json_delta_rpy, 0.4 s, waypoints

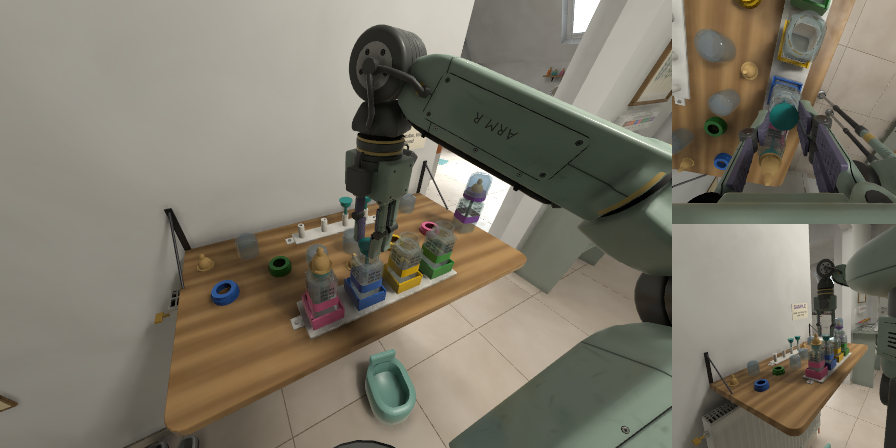R 554 59 161, 0 0 -100, -55 -84 0, 36. Base. Camera 240 26 405, 79 24 -57, 29 -96 0

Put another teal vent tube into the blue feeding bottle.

{"arm": {"position": {"x": 1.3, "y": -0.8, "z": -10.9}, "rotation": {"roll": 0.1, "pitch": -0.2, "yaw": 0.0}, "grip": 0.27}, "base": {"forward": 0.0, "left": 0.2, "turn_left": 0.0}}
